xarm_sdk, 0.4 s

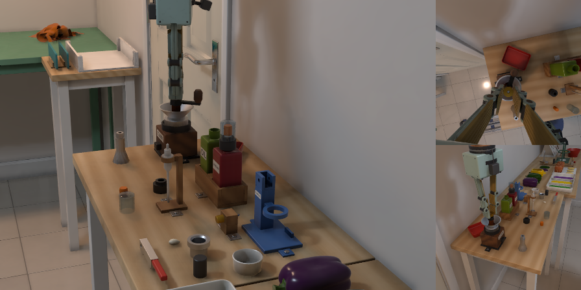R 804 358 176, 0 0 -100, -34 -94 0, 27. Camera 334 -1184 629, 33 88 -35, 94 -35 1
arm.set_servo_cartesian([804.2, 357.5, 175.5, -180.0, -0.1, -20.0])
arm.set_gripper_position(129)

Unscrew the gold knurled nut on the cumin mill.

arm.set_servo_cartesian([804.2, 357.6, 176.4, -180.0, -0.1, 17.5])
arm.set_gripper_position(0)
